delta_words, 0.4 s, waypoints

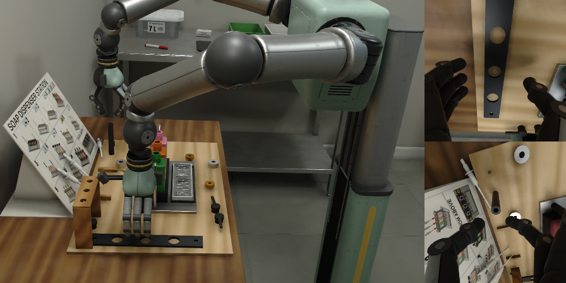R -293 599 1442, 0 100 0, 99 0 -12, 29, tips 0 -24 145, 23 98 133, 0 22 146, -23 103 129. L -136 688 983, 0 100 0, -3 0 100, 81, tips 0 51 145, 23 -49 147, 0 -48 147, -23 -48 147. Base. Camera 764, 3 43 90, 100 -6 0

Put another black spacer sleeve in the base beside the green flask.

R right 1 down 2 tipaway 0 open 1t500500500i500504496m500500500r500500500 L right 0 close 5t500496500i500503500m500503500r500503500 B500500500
